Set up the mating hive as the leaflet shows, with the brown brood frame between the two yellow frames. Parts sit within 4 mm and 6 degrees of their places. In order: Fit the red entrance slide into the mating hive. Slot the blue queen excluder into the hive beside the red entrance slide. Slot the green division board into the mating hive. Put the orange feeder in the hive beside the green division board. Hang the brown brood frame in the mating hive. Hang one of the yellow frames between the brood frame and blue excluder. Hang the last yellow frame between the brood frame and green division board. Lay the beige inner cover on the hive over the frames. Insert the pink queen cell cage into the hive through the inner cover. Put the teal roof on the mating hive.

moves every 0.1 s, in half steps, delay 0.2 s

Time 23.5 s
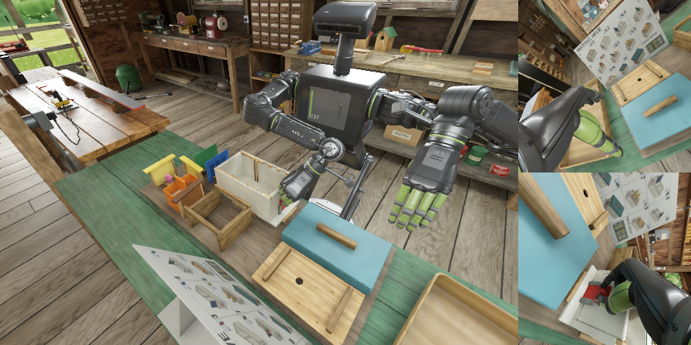C539 R515642384464586536435505424008t515530624i515561625m507545563r490543556l478542551e493585439 L574598338499600500564501576096t515512623i521394624m504394625r487393622l472396602e656584374

R500496502m500500505r500499506l500499503
R502484498m499501504r500500506
R508464494m499500502r499500507l500500502
R510434494m500500502
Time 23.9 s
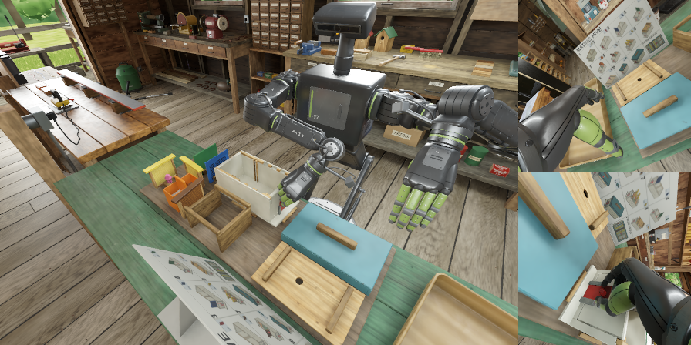C539 R515642384464586536435505424012t515528624i515566625m507544570r490540564l478540556e493585439 L574598338499600500564501577096t515512623i521394624m504394625r487393622l472396602e656584374

R508410496m500500502r500500499
R506398498m500500502r500501497l501500501e514440504
R506400500r500500498e520424509
R504420500r500500498l500500501e520436509
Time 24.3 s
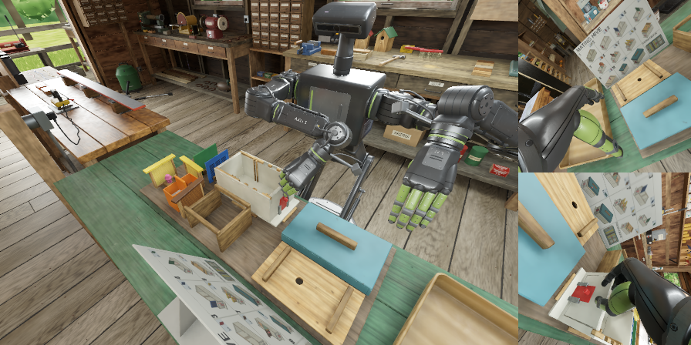C539 R517627383464586536435505424012t515528624i515566625m506544573r490540568l478540558e495579439 L574598338499600500564501576096t515512623i521394624m504394625r487393622l472396602e656584374

R502448502m500500501
R500474502
hold
hold
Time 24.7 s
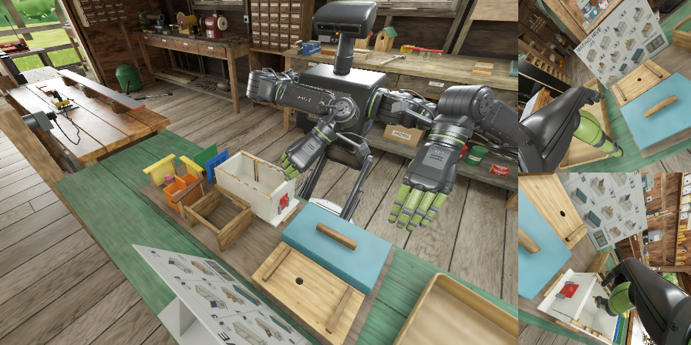C539 R518612382464586536435505424012t515528624i515566625m506544574r490540566l478540559e498567440 L574598338499600500564501576096t515512623i521394624m504394625r487393622l472396602e656584374

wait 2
Rt500496501i500506501m500500504
Rt500484502i501518502m499504521
Rt500470501i504529501m498526543
Rt500467498i507530498m497548544
